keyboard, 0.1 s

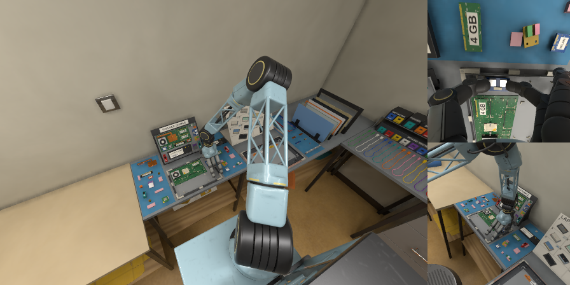R -30 913 683, 1 100 -3, 47 -3 -88, 28, tips 0 -28 158, 30 113 166, 0 23 160, -30 118 163. Base. Camera 934, 0 72 69, 100 0 0

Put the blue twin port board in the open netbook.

> d1 f2 x15
